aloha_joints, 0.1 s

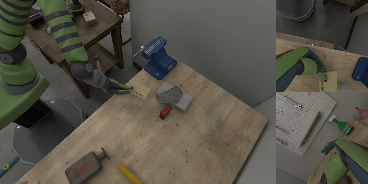R joints -11 26 2 134 -24 -58 81, 601 19 224, 31 95 -2, 95 -31 -2, 118, tips 15 -28 141, 23 110 144, 6 110 144. L joints 49 17 39 126 91 -42 99, 552 507 74, 64 66 -38, 28 27 92, 0, tips 15 -36 146, 23 -49 144, 6 -49 144. Torso joints 453. Camera 839 259 748, -32 34 -88, 73 68 0
[0.863, 0.290, 0.672, 2.206, 1.586, -0.732, 1.734, 0.00, 0.015, -0.036, 0.146, 0.023, -0.049, 0.144, 0.006, -0.049, 0.144, -0.186, 0.457, 0.029, 2.334, -0.414, -1.020, 1.415, 1.00, 0.015, -0.028, 0.141, 0.023, 0.110, 0.144, 0.006, 0.110, 0.144, 0.453]

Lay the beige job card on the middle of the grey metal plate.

[0.723, 0.463, 0.646, 1.946, 1.665, -0.989, 1.840, 0.00, 0.015, -0.045, 0.145, 0.022, -0.045, 0.141, 0.005, -0.045, 0.142, -0.186, 0.457, 0.029, 2.334, -0.415, -1.020, 1.416, 1.00, 0.015, -0.028, 0.141, 0.023, 0.110, 0.144, 0.006, 0.110, 0.144, 0.453]
